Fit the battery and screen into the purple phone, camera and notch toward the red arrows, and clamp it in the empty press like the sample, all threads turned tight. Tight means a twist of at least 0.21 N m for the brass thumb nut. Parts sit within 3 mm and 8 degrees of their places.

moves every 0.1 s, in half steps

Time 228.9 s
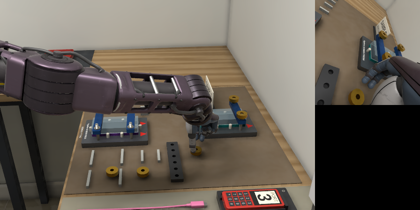C529 R519627431500600500536500593037t512514605i520564605m505564605r492534555l482533550e455564383

R499528502
R499518502
hold
hold
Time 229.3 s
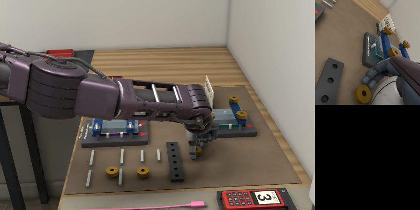C529 R520631431500600500535500594037t512514605i520564605m505564605r492534555l482533550e456567385

Rt500505500i500495500m500495500
hold
R497498501t500505500i500495500m500495500
Rt500505500i500495500m500495500
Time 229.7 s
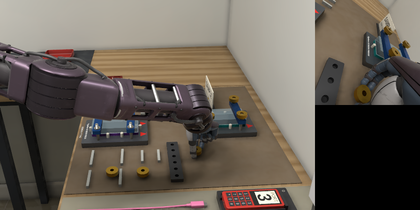C529 R520631431500600500535500594027t512519605i520559605m505559605r492534555l482533550e456567385

Rt500504500i500495500m500495500
Rt500504500i500495500m500495500
Rt500501500i500499500m501500500
Rt501506498i499498499m500499499l500500499
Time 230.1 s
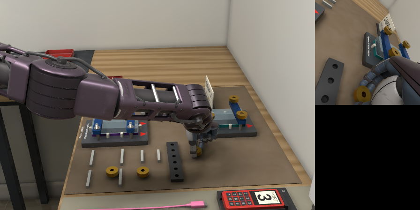C529 R520631431500600500535500594023t512520605i521556606m506556605r492534555l482533550e456567385

R497498501t501511497i499497499m500497498r500500498l500500498
Rt501513497i499495499m499495498
R497496501t501511497i499494498m500494498r500500497l501500498
R497484501i499493498l501500498
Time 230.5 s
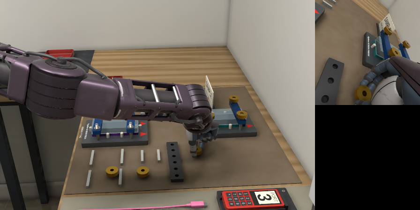C529 R519631431500600500535500594021t513523604i520556605m505556605r492534553l483533548e456567384

R495472502r499500498
R479464508500490500500r499500498l500500498
R461462513500480500500
R443462518500470500500t500511497r500500498l500500498e489474473
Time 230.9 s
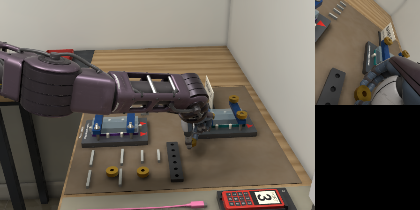C529 R516626432500600500530500596021t513522604i520556605m505556605r491534551l482533546e455564381

R433462522500464500500
R425464523500460500500r500501498l500501498
R425466524500460500500
R425466523500460500500
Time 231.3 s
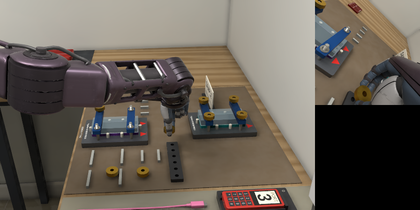C529 R504619436501600500506500600021t512522604i520556605m505556605r492535549l482534544e452560376

R425468523500460500500
R427472523502460501500r500501499l500501499
R426476525501460503500
R429482524499462502500
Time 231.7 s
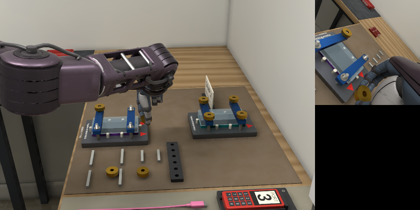C529 R488614441500600500476500597021t512522604i520556605m505556605r492535548l482535543e450558373

R434490522500464500500
R449502516500474500500
R467514509502484501500
R485514504
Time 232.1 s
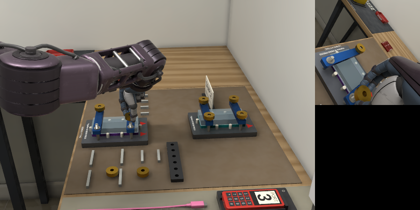C529 R480614443501600500462500592021t512522604i520556605m505556605r492536547l482535543e450558373

hold
hold
hold
R497502501
R497504501
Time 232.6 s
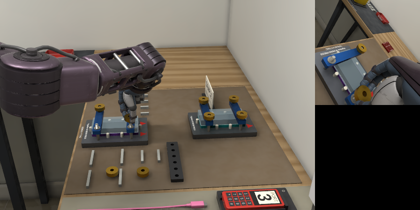C529 R479615444500600501461499592021t512522604i520556605m505556605r492536547l482535543e450559373

R499506502
R500504504
R500504504
R498502504e505492504
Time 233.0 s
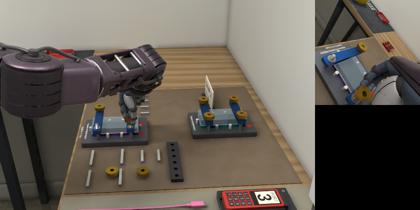C529 R480616444500600501461499592021t512522604i520556605m505556605r492536547l482535543e450559374

R498502504e505492504
R497500501e503500504
R497502501e500504500
R498506499498500499500
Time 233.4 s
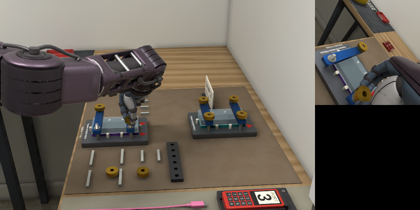C529 R479617444500600501461500592021t512522604i520555605m506556605r492536547l482535543e451559374

R499508502
R499504502
R497502501
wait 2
R499500502
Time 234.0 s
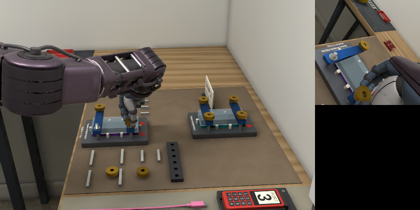C529 R479618444500600500461500592021t512522604i520555605m506556605r492536547l482535543e451559374

R499500502500506500500t502512497i499495499r500501499
R499500502500544500500
R499502502498584499500
R497502501500602500500
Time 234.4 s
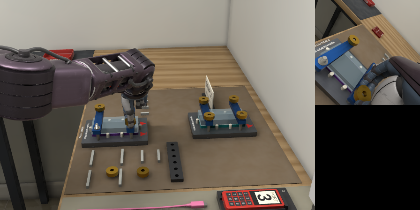C529 R480618444501600499485501599021t513522604i520556605m506556605r492536547l482535543e448558370

R497500501500600500500
R497502501502594501500
R499502502500590500500
R498502504500592500500
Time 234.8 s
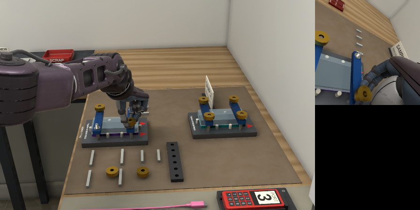C529 R479618444500600499546501589021t512522604i520555605m506556605r492536547l482535543e443557365

R499502502500598500500
R499502502500610500500
R501500503501604498500t501507499i500497499m499496499
R501500503501568498500t500501500i500499500m500499500
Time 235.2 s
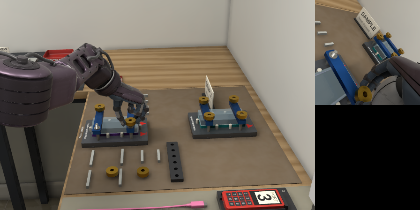C529 R480618444500600500591500541021t512522604i520555605m505556605r492536547l482535543e447560369

Rt500498500i500502500m500502500
Rt501497500i500505500m501504500
Rt502495500i500508500m500506500r500499501l500500501
Rt502495500i500506500m500505500
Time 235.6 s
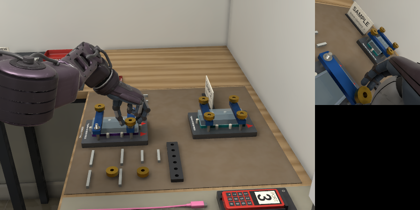C529 R480618444500600500595500530031t512517604i520561605m506561605r492536547l482535543e448561371

Rt501497500r500498505l500499503
Rr500499503l501497504
R503498504r500499503l501498505
R515498507r500499504
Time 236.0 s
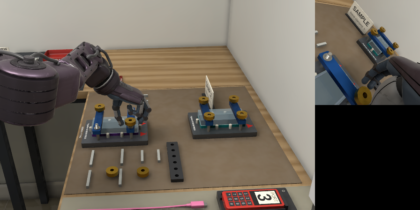C529 R480618445500600500595500530035t513515604i520563605m505563605r492534551l482532548e448561371

R520496514e510490511
R514498522r500500503l500500501
R508498526500500500500l500500501
R510500527t502508500r500500501
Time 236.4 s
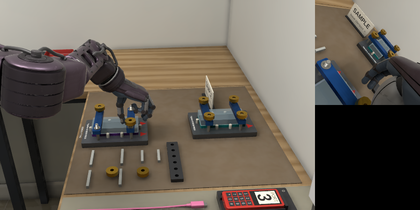C529 R483618448500600500595500530041t511509605i520563605m505563605r492534555l482532549e451560374

R515498520t502510500
R520498509t501511499
R523500498t500510499
R522500486t499509499
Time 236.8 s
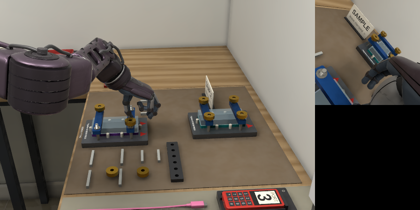C529 R486618450500600500595500530033t517517604i520563605m505563605r492533555l482532550e452560376

R517500477t497506499
R510500469t495503499
R501500470t493499500
R490500473t492495501
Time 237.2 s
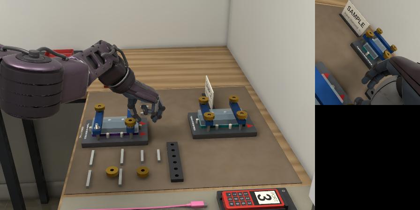C529 R488618445500600500595500530025t514525603i520563605m505563605r492533555l482532550e450560373

R481502480t493492501
R476502491t495490501
R472502503t498488501
R474500514t501488502
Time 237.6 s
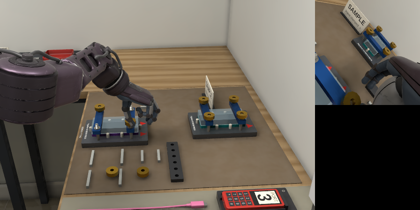C529 R485618443500600500595500530031t506519603i520563605m505563605r492533555l482532550e448560371

R477500525t504489502
R486500531t506492501
R496500533t509497501
R506498529t510502501
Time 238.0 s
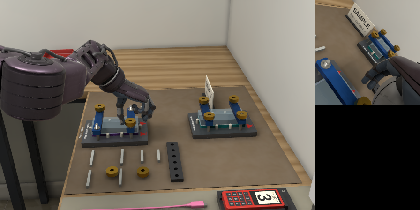C529 R483618448500600500595500530044t511506605i520563605m505563605r492533555l482532550e450561374

R515498520t508507501
R520500509t504507500
R521500497t501507499
R518500486t498505499
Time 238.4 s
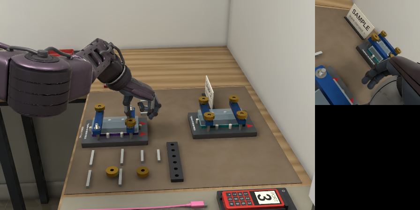C529 R486618449500600500595500530037t519513605i520563605m505563605r492533555l482532550e452561376

R515498478t495505499
R509500471
R502500468
R490500469t489497501
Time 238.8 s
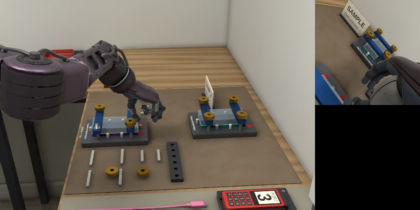C529 R489618446500600501596500530027t519523603i520563605m505563605r492533555l482532550e450561373

R479502479t489493501
R473502492t491489501
R471502504t495488501
R473500516t499488501e506496507
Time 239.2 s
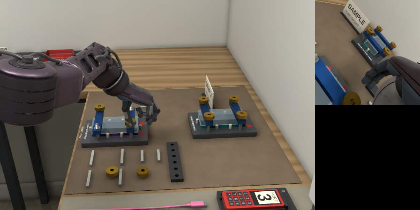C529 R485618443500600500595500530032t505518603i520563605m505563605r492533555l482532550e448561370

R478500518t502490501
R486500516t506493501
Rt509497501
Rt510501501
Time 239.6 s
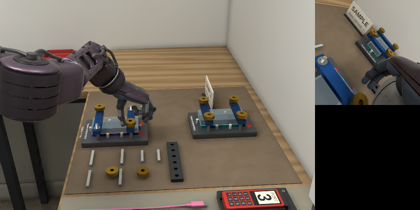C529 R483618445500600500595500530042t509508604i520563605m505563605r492533555l482532550e449560372

Rt507504501
Rt505506500
Rt504507500
Rt503509500
Rt503509500
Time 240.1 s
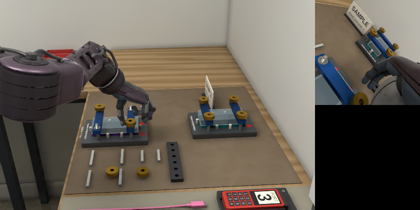C529 R483618445500600500595500530041t513509605i520563605m505563605r492533555l482532550e449560372

R499500506t503510499
R500500515t502511499
R502500525t502512499
R509500528t502512499
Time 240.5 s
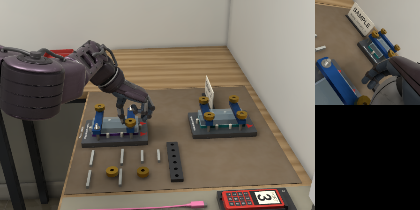C529 R482618447500600500595500530039t514511605i520563605m505563605r492533555l482532550e450561374

R516500523t501513499
R522498510
R521498497
R519498487t498498500
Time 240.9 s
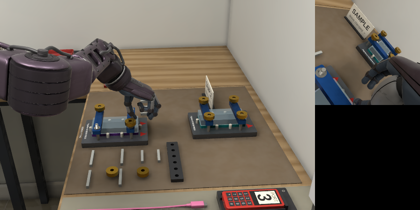C529 R486618450500600500595500530027t516523604i520563605m505563605r492533555l482532550e452561376

R515500478t497495500
R507500475t496493500
R499502473t495492500
R490502473t494490501
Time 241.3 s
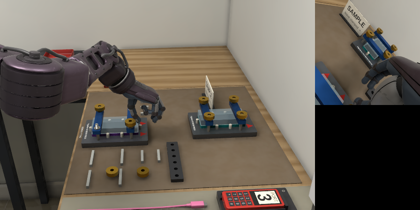C529 R488618445500600500595500530026t515524603i520563605m505563605r492533555l482532550e450560373

R481502480t494487501
R474502490t495486501
R470500504t498486501
R473500516t501489501
